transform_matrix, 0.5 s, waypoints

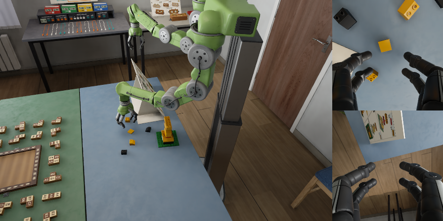R 520 -497 324, 0 0 -100, 99 17 0, 45, tips 19 -30 147, 18 31 147, -18 31 146, -18 -31 147. L 486 45 76, 0 1 -100, 68 74 1, 59, tips 19 38 146, 18 -38 146, -18 -38 147, -18 38 146. Base. Camera 163 1073 1074, 6 -76 -65, -99 -10 2
right matrix: -0.170 0.986 -0.004 0.520 0.986 0.170 0.000 -0.497 0.001 -0.004 -1.000 0.324; gripper: 0.045; thumb: 0.019 -0.030 0.147; index: 0.018 0.031 0.147; middle: -0.018 0.031 0.146; ring: -0.018 -0.031 0.147
left matrix: -0.736 0.677 -0.004 0.486 0.677 0.736 0.013 0.045 0.011 0.007 -1.000 0.076; gripper: 0.059; thumb: 0.019 0.038 0.146; index: 0.018 -0.038 0.146; middle: -0.018 -0.038 0.147; ring: -0.018 0.038 0.146
base: 0.000 0.000 0.000

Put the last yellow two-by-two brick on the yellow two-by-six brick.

right matrix: -0.170 0.986 -0.004 0.521 0.986 0.170 0.000 -0.497 0.001 -0.004 -1.000 0.324; index: 0.018 0.030 0.147
left matrix: -0.147 0.989 0.002 0.510 0.989 0.147 0.002 -0.057 0.002 0.002 -1.000 0.056
